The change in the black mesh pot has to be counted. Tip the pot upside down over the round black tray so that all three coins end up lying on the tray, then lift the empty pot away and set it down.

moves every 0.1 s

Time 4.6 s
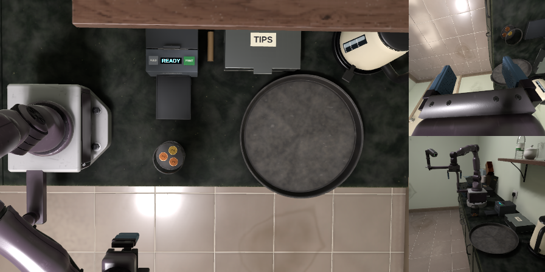C593 R469686180500600500501500600094e420621236

hold
R500503501501501501500
R501507503503504502500
R502515508506508505500
R503524513510513509500
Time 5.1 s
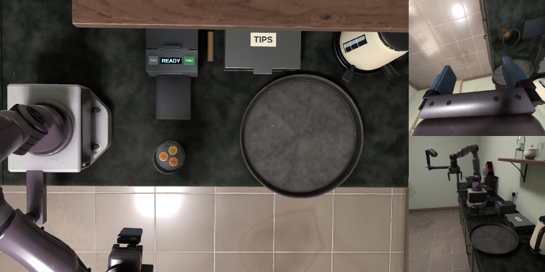C593 R469690183495600507509494599094e422622234

R504531516514517512500
R505535518517520514500
R505537520518521514500
R505536520517522514500
R505534519517522515500
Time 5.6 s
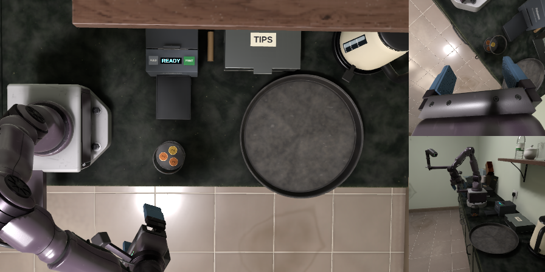C593 R472710193479588542550472582094e436628221

R506532519518521515500
R506531518518521514500
R505530518517522514500
R505529517517522515500
R506528517518522515500
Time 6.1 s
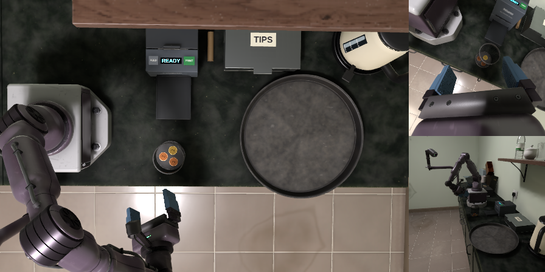C593 R475726203483562577585470543094e448641207

R506527516517522514500
R506525515517522514500
R506524514517521514500
R506523513517520514500
R505519511515519512500
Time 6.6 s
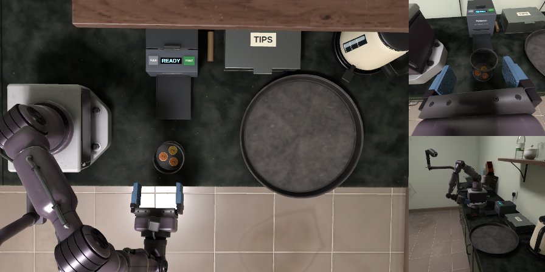C593 R478740211505531595599489498094e455657195

R504516509512516510500
R503511506509511508500
R502507504505507505500
R501503502502504502500
hold
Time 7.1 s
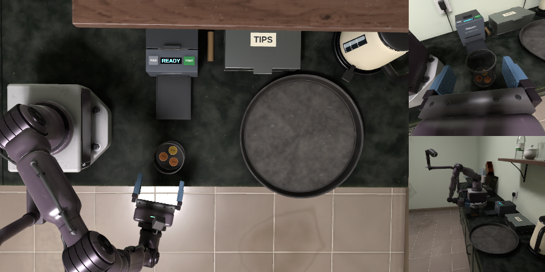C593 R480744213518521596598500482094e455664191

hold
R501505503
R503510506
R505516510
R506520513
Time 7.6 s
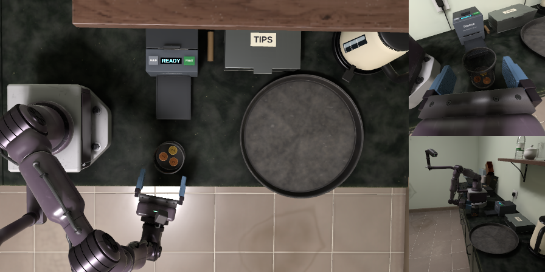C593 R481749216518521596598500482094e457667190

R505521516
R504520516
R503517514500500500500
R502513513
R502509512
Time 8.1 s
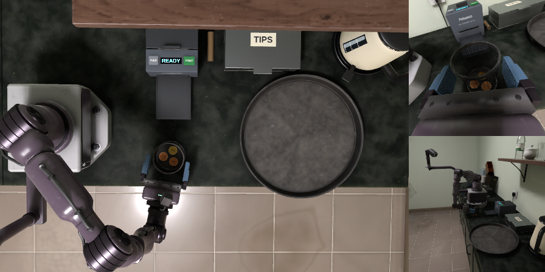C593 R483758224518521596598500482094e461675190

R502507510
R501505507
R501503505
hold
R500500501
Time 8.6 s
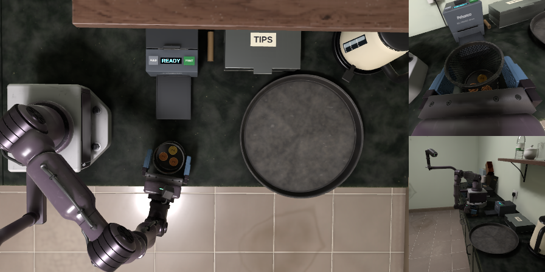C593 R484760227518521596598500482094e462676191

R500500500500500500495
R500500500
hold
R500500500500500500495
hold
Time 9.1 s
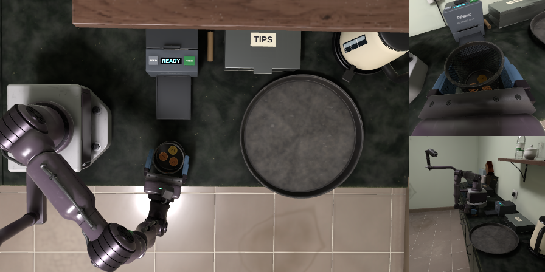C593 R484760227518521596598500482084e462676191

R500500500500500500495
hold
R500500500500500500495
hold
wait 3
R500490500
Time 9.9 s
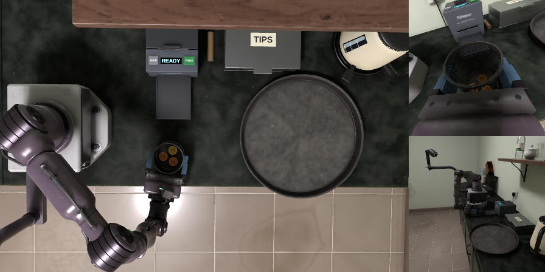C593 R484760227518521596598500482079e462676191

R500478500
R500465500
R500457500
R500461500
R500472500
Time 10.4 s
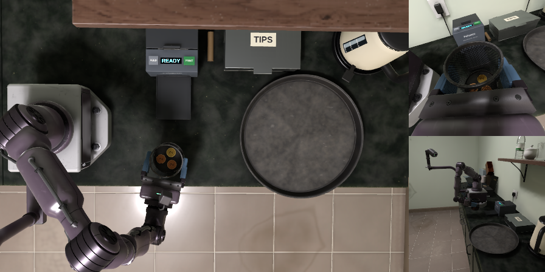C593 R484741227518521596598500482079e458660195

R500485500
hold
hold
hold
R506500500
R514500500500501500500
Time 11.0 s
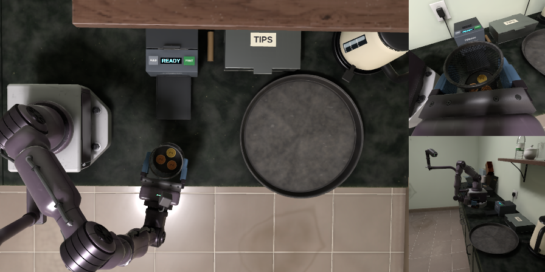C593 R485739227518521596598500482079e457658197

R527500501500503500500
R539500501500505500500
R549501500500510500500
R557501500500515499500
R560501499499519498500
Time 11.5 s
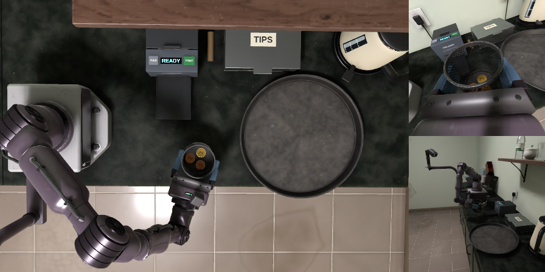C593 R507739227531521593595499468079e462662198

R561501499499521497500
R561503499498523496500
R561504498495524494500
R560505498491522490500
R559507497487520487500
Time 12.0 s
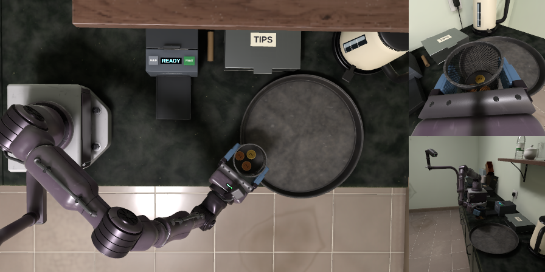C593 R540741227567521572574486435079e468667201

R557509497481516483500
R555510497475512481500
R550511498470507480500
R544512499468503479500
R537513499468499479500
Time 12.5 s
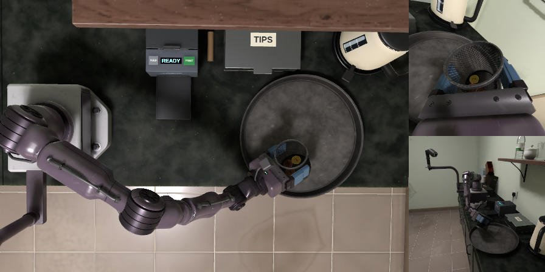C593 R568746226585520549548434442079e477680208

R531513499468497479500
R525511499468495479500
R519510500468495480500
R513508500470495481500
R508506500472495482500
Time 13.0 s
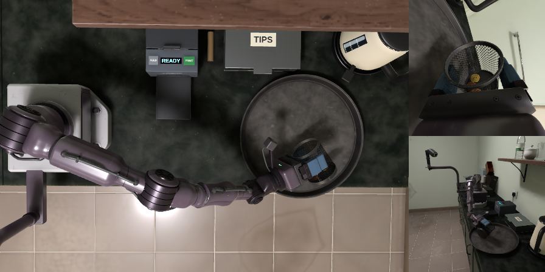C593 R580752226588514546519402494079e482695214

R504503499474496483500
R502500499476497484500
R501498499477497485500
R500498499478497486500e502501505
R500497499478498486500
